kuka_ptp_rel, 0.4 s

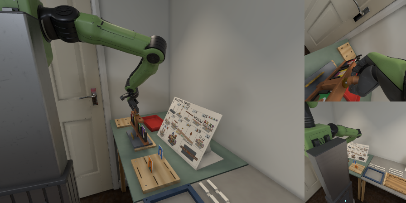R joints -45 70 113 -31 44, 340 -444 215, 10 -37 -92, 97 26 0, 20, tips 15 29 124, 24 64 125, 6 65 125, -10 38 59. Torso joints 914. Base. Camera -659 -306 558, 93 -23 -28, -25 -97 -3

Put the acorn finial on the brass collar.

PTP_REL {A1 1.32, A2 -2.28, A3 0.43, A4 -2.68, A5 -0.85}
GRIP(5.5)
